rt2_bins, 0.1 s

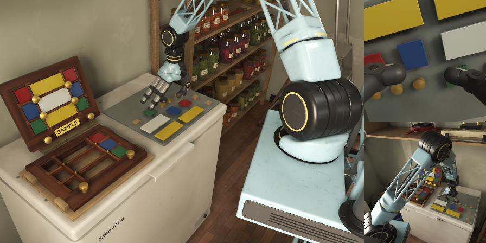R 583 -359 945, 1 3 -100, 55 84 3, 47, tips 0 -36 158, 30 122 160, 0 34 161, -30 123 159. Base. Camera 141 690 1649, 28 -76 -58, -93 -37 4

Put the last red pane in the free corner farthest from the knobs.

0 124 110 124 128 128 142 176 128 128 128 128 128 128 128 128 128 128 128 128 128 128 128
